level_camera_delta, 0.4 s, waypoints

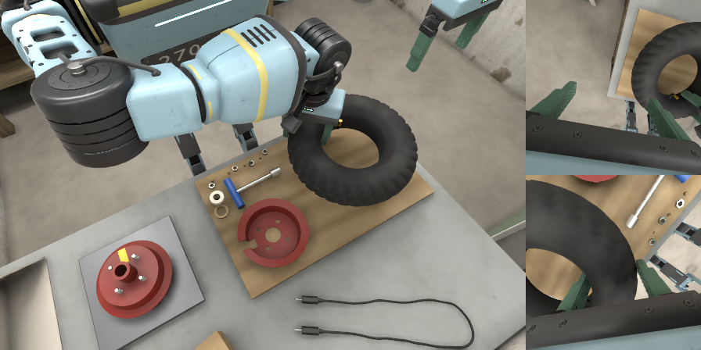R 71 506 379, -1 100 2, -96 -1 27, 70. L 308 376 462, 0 100 0, -87 0 -49, 110. Base. Camera 620, -3 87 49, 100 3 0

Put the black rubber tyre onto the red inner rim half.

R393456440500500498490 L500500500
